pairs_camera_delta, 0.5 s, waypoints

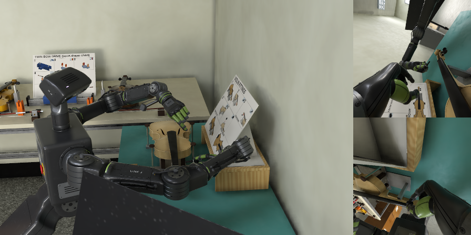R 81 172 1639, -86 -14 49, 7 92 39, 0, tips 16 38 124, 17 55 125, 7 45 62, -10 43 56, -22 41 51. L 32 43 1746, 59 80 7, -10 -1 100, 10, tips 15 -29 124, 15 -65 125, 6 -44 74, -10 -40 66, -21 -39 60. Base. Camera 931, -2 -93 -38

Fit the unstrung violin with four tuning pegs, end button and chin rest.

R: position x=-7 y=+35 z=+14 rotation rx=-2.5 ry=+1.3 rz=+2.5 grip=+1 thumb thumb_x=+2 thumb_y=+12 thumb_z=-4 index index_x=+1 index_y=-11 index_z=-4 middle middle_x=+0 middle_y=-1 middle_z=+1 ring ring_x=+0 ring_y=+0 ring_z=+0 little little_x=+1 little_y=-1 little_z=+1 | L: position x=+0 y=+0 z=+0 grip=+1 thumb thumb_x=+0 thumb_y=+0 thumb_z=+0 index index_x=+0 index_y=+0 index_z=+0 middle middle_x=+0 middle_y=+0 middle_z=+0 ring ring_x=+0 ring_y=+0 ring_z=-1 little little_x=+0 little_y=+0 little_z=+0 | base forward=+0 left=+0 turn_left=+0.0
